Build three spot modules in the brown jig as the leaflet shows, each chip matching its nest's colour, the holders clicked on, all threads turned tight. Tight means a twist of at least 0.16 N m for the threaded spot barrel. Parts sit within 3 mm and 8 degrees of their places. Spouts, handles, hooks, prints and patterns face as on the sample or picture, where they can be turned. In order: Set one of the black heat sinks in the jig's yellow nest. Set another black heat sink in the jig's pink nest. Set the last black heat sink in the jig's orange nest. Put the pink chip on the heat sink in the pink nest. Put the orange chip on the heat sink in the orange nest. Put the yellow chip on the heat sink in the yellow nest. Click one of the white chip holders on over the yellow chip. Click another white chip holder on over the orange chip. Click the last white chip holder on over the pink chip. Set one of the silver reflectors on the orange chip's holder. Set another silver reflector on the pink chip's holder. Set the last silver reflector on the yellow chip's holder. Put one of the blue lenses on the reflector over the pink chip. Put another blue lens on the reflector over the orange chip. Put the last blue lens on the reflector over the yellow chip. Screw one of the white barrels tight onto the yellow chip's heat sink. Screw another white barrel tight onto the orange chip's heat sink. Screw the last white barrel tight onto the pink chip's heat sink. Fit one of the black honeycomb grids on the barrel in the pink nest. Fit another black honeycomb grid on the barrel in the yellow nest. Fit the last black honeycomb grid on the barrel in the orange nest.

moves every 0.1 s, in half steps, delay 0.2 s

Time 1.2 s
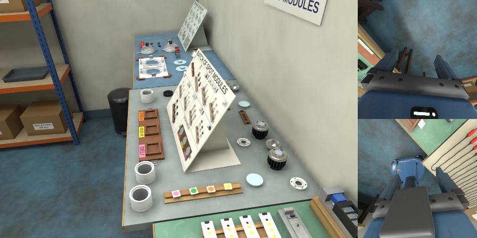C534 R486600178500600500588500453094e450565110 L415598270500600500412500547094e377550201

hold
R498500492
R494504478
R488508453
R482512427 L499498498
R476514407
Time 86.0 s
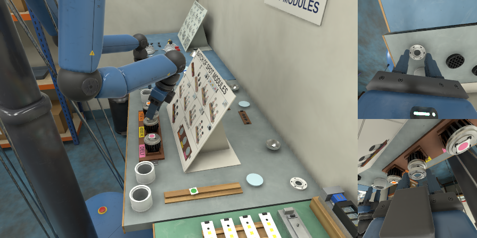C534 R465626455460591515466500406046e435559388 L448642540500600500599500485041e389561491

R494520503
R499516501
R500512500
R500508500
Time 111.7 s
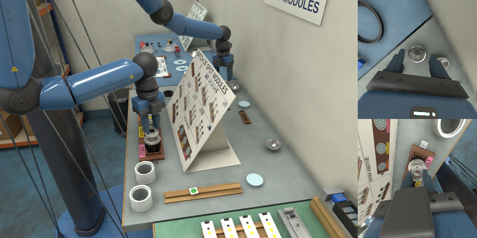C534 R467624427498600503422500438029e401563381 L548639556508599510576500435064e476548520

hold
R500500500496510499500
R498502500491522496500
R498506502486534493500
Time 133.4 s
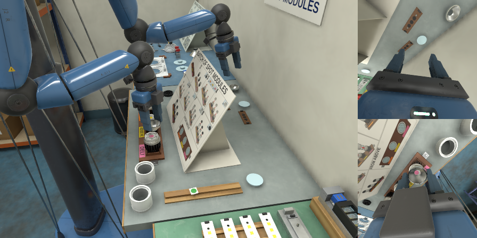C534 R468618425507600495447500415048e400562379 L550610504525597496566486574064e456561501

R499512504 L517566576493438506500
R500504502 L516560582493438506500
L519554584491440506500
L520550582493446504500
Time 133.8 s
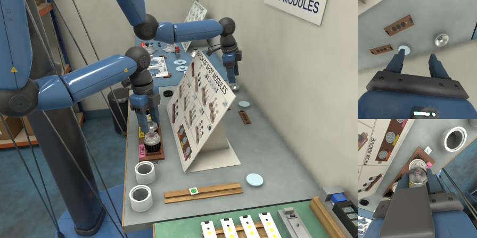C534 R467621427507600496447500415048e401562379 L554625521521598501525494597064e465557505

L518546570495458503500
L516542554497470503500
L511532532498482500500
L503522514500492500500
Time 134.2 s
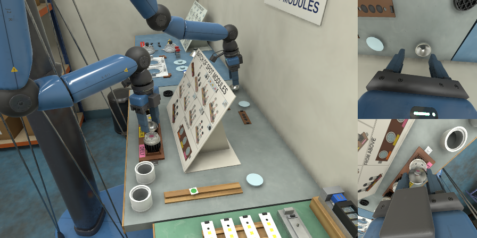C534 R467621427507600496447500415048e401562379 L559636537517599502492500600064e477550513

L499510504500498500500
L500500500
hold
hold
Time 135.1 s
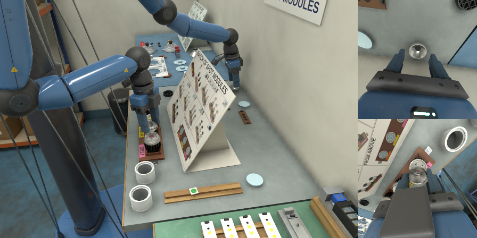C534 R467622427507600496447500415048e401562379 L559639538517599502488500599064e480547515

R500516500
R500512500
hold
R500502500 L500500500
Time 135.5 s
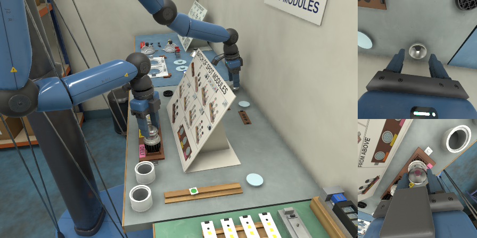C534 R467626426507600496447500415048e401562379 L559639538517599502488500599064e480547515

hold
hold
R500502500500500500516 L500512500500500502500
L500524500
L500526500
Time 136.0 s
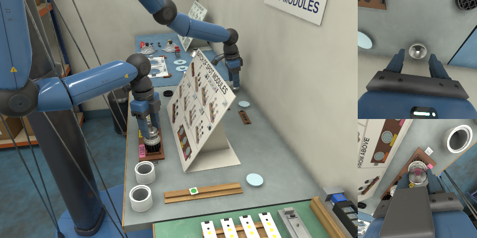C534 R467626426507600496447500415048e401562379 L559640538516599502488500599064e481546515

L500522500
L500512500
L498502500
hold
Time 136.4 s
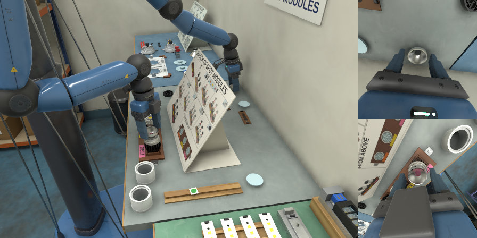C534 R467626427507600496447500415064e401562379 L559645538516599502489500599064e486542517

L500498500500500500481
L500500500
hold
hold
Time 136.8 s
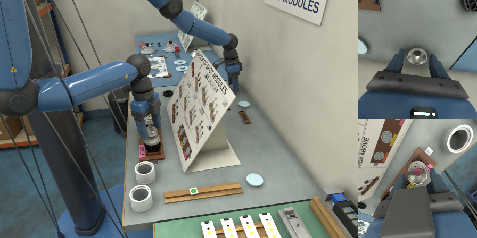C534 R467626426507600496447500415064e401562379 L559644539516599502489500599060e486542517

hold
hold
R500496500
R500486500
R502474498500498500500
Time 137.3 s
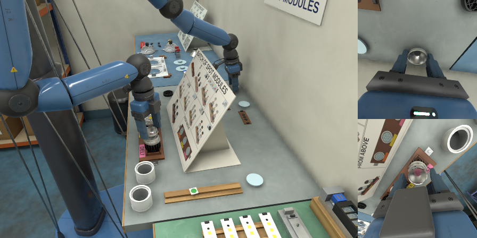C534 R467626426507600496447500415064e401562379 L559644539516599502489500599048e486542517

R510462488500494500500
R523456472500490502500
R543464452500482502500
R557478434502474502500 L500496500
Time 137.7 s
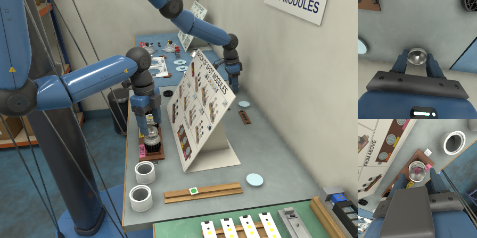C534 R469618423506600497451500413064e400562380 L559644539516599502489500599048e486542517

R565488426502470502500 L500486500
R565494426500470502500 L500472498
R559500434500474500500 L492456493
R552502441500478500500 L487444489500502500500
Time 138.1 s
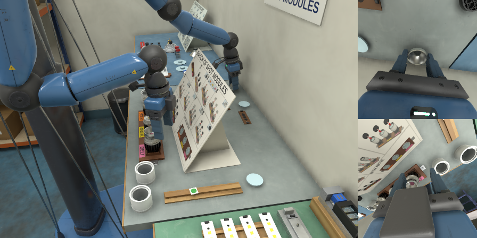C534 R483615408505600500471501404064e403564388 L559641539516599502488500599048e482545516

R549502446500480500500 L482438484500504498500
R557506442502478498500 L474428475499504496500
R567510440502478498500 L464420467499506494500
R578516444502480498500 L460416460501508494500
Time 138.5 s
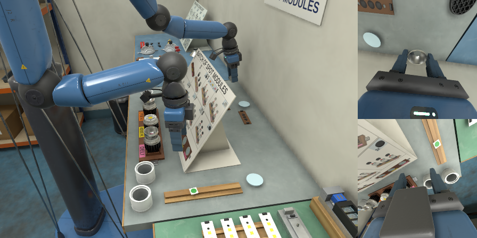C534 R495616395505600502487503401064e412565391 L555627535518598502490500600048e470554511

R585522450501482496500 L457414456501510496500
R590528464499484496500 L457414454501512496500
R593532477499486496500 L457414452501514494500
R596536491499490494500 L457414452501514494500
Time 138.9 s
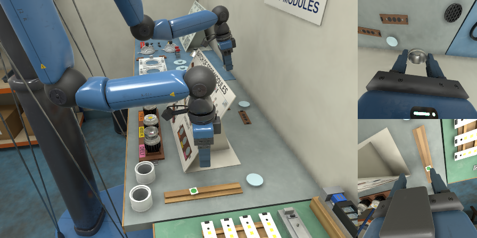C534 R514621384507600504502504400064e430564390 L546608526523597501498499600048e456560505

R595540501497492495500 L456416450501514494500
R591546513497490495500 L454418449502514491500
R589548521497490495500 L451420447502516491500
R575548522497494495500 L447426444503516493500
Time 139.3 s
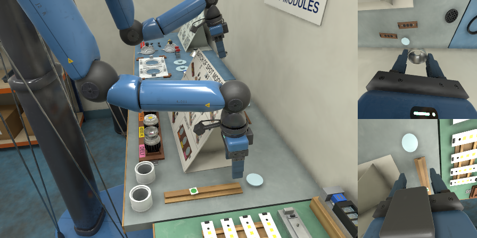C534 R534630384509599504510503401064e450558388 L536589515529596500508498600048e446563502

R556546520497496495500 L442436441503518493500
R532538515497496497500 L434452435503520495500
R514526509 L425470431503520497500
R503514503500500498500 L419494432504522501500
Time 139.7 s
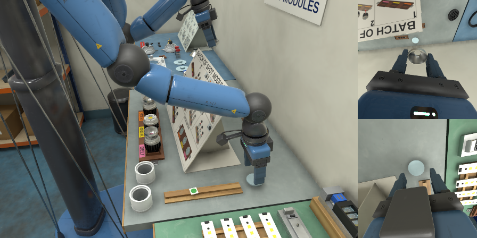C534 R547640387512599502514500401064e467549389 L523575502534594498521494598048e437564499

L417514430503522503500
L420532434503520505500
R500500502 L423546437502520508500
L423556441502520508500
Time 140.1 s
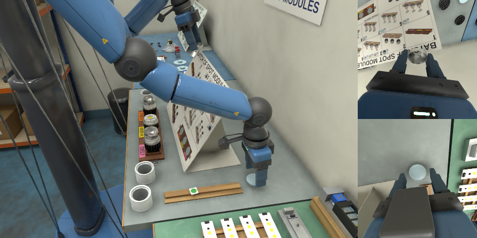C534 R548642388513599502514500401064e469548389 L505577487532595496536491593048e420564500

L426560443502520510500
L429564446500520510500
L429568448500518510500
L429572448500518510500
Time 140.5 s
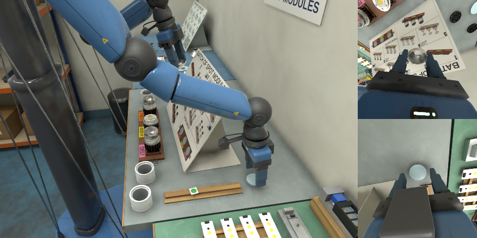C534 R548642388513599502514500401064e469548390 L489590474525597494550493586048e406561509

L431574448500518510500
L433574449498518511500
L436574451498516509500
L443572457498514509500
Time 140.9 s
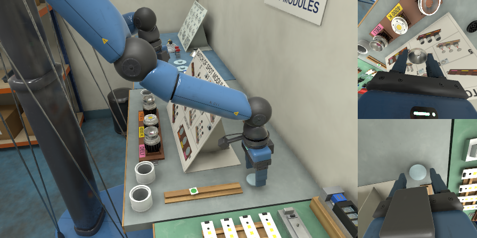C534 R548642388513599502514500401064e469548390 L474605463517598492562496579048e404558520

L454564467497512507500
L471548480499508504500
L485532489498504502500
L495516495
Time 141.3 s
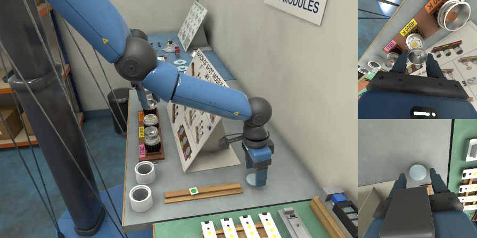C534 R548642388513599502514500401064e469548390 L464619456512599490568499573048e409558526

hold
hold
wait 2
L500506500
L500514498
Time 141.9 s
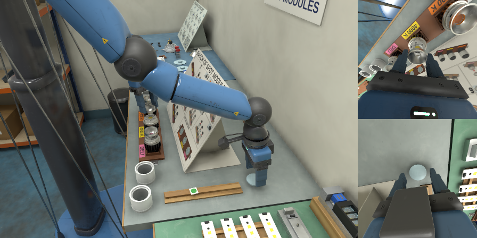C534 R548642388513599502514500401064e469548390 L463621456511599489569500573048e409558526

L500518498
L500518500
L498516500
L498512500
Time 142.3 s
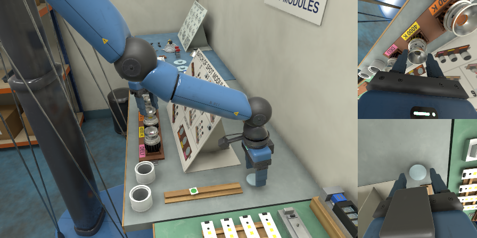C534 R548642388513599502514500401064e469548390 L463624455512599489569500573048e409558525

hold
hold
R500508500 L500502500500500500516
R500518500500500502500
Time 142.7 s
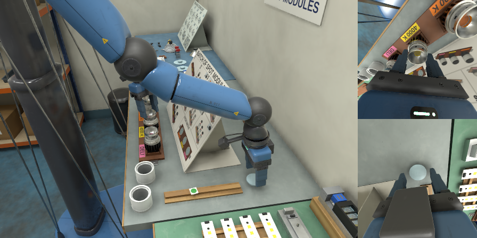C534 R548642388513599502514500401064e469548390 L463626455512599489569500573048e409558526

R500520500
R500516498
R500508498
R500502500 L500498500
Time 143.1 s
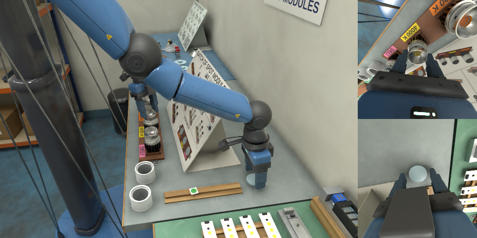C534 R548646388512599502514500401064e473545389 L463626455512599489569500573058e409558526

hold
R500498500500500500481
hold
R500500500
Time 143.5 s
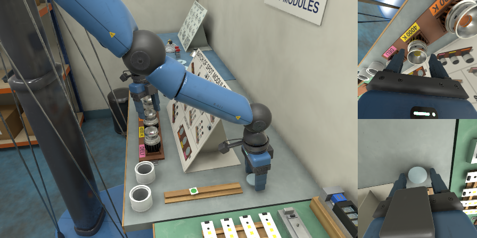C534 R548646388512599502514500401064e474544389 L463626455512599489569500573064e409558526

hold
hold
hold
L500498500
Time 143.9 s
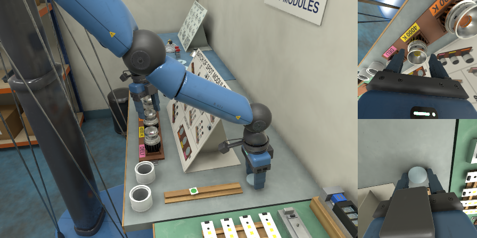C534 R548646388512599502514500401048e474544389 L463626455512599489569500573064e409558526

R498500500500500500496 L500488500
L500474502
L503464514500498502500
R500500500 L508462529503496503500
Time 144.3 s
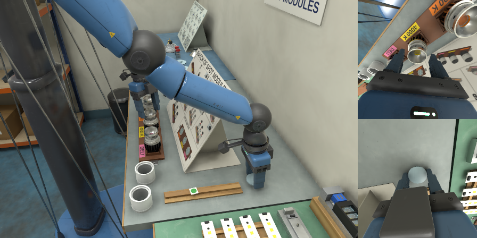C534 R548646388512599502514500401048e474544389 L463624456512599489569500573064e409558526

L518474555504490507500
R500498500 L528490582506486509500
R500486500 L531502593506484509500
R498472498 L531508595506484509500
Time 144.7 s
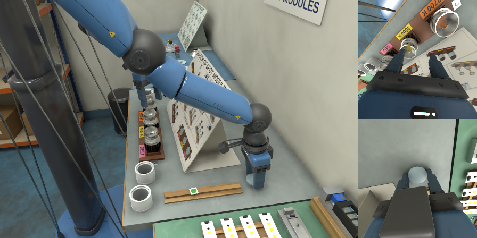C534 R548646388512599502514500401048e474544389 L467618467507599492564502577064e400557521

R487456497500502500500 L531510593506486509500
R475442491502504500500 L533512591506486509500
R452438486506508501500 L535514593508486507500
R429442483509512502500 L537516594508488507500
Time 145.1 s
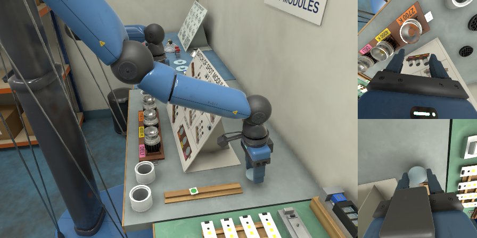C534 R545637387512599502513501401048e463552389 L474620488501600495554504584064e395558505

R415450486507512505500 L539520594508490507500
R408456492507512505500 L540522596507492505500
R406460502505510503500 L542524595
R406464511502508502500 L541526593502498500500
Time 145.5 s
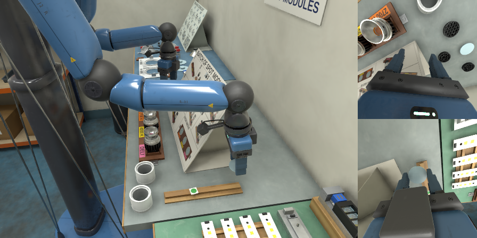C534 R527625384511599507504507400048e442561389 L482624508496600499547502588064e406562494

R407470525 L541528593502496498500
R408474539500500502500 L541528593503496497500
R412478548498496502500 L541532591503494497500
R418484557498494502500 L540536589501492496500
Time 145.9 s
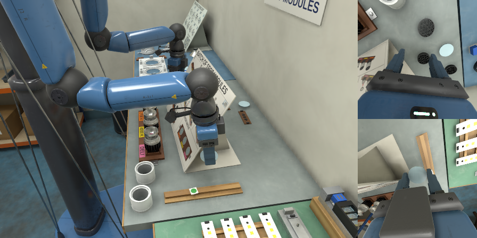C534 R507618389511599508500508400048e421564391 L491630529497600500545502589064e421564495

R424488564496494501500 L533538577501492496500
R427490567496492501500 L528538561502494498500
R427492569498492498500 L518534537
R428496571498492498500 L510526516
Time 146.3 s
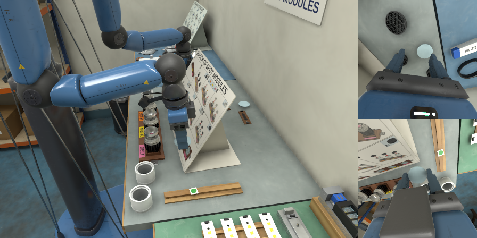C534 R490615403510599505505505400048e405564390 L498639546499600499540501592064e434564502

R430498571498492498500 L503514503502500498500
R432502571498492498500
R440510562498492498500 L500500500
R453518554498494498500
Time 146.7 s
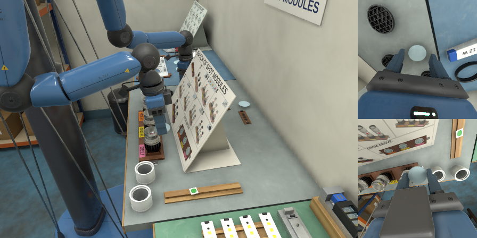C534 R474614418511599503511501401048e396562381 L499642548500600500540500592064e436564503

R471522535
R485522518
R495514505
R498504502500498500500
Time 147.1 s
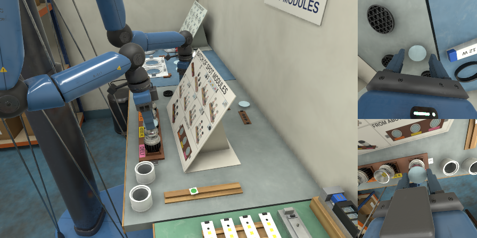C534 R467618426512599502514500401048e397561376 L500642548500600500540500592064e436564503

R500500500
hold
R500500500
hold
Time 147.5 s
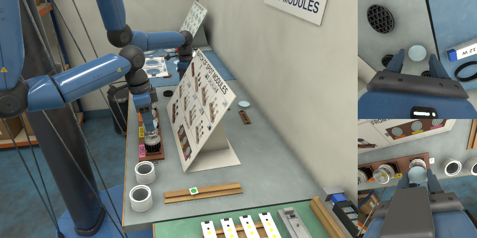C534 R467619427512599502514500401048e397561376 L500642548500600500540500592064e436564503

hold
R500508500
R500516500
R502518502
R502516502
R500514500
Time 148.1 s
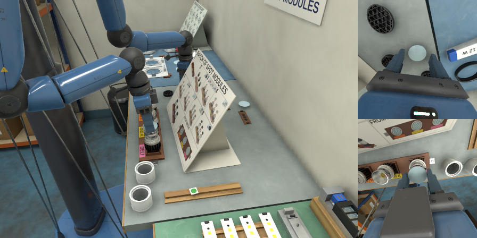C534 R467621427512599502514500401048e397561376 L500642548500600500540500592064e436564503

R500510500
R500506500
hold
hold
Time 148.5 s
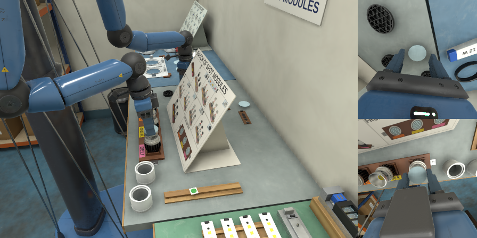C534 R467624427512599502514500401048e397561376 L500642548500600500540500592064e436564503

R498502500500500500513 L500508500
L500516500
L500518500
L502516500
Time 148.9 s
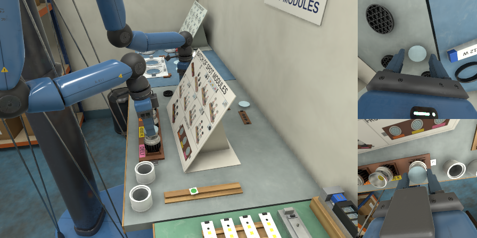C534 R467624427512599502514500401048e397561376 L500644548500600500540500592064e436564504

L500510500
hold
R500498498
L500498498500500500480
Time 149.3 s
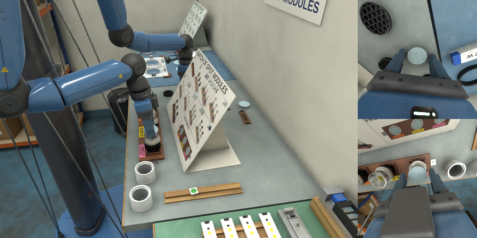C534 R467624427512599502514500401061e397561376 L500647548500600500540500592064e437564504

hold
L500500500
hold
hold
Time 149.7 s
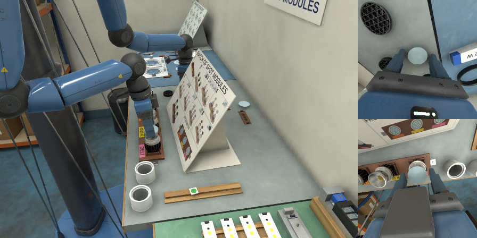C534 R467624427512599502514500401061e397561376 L500646548500600500540500592050e437564504

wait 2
R500494500
R500488500
R500486500
R500486500
